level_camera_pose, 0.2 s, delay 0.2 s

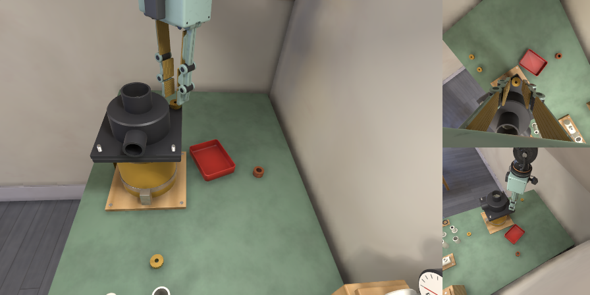R -79 332 524, -2 100 -3, 81 0 -59, 35. Camera 581, 7 70 71, 100 -9 0
R480583381498600497581500441035

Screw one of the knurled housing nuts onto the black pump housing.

R480588381498600497600502502000
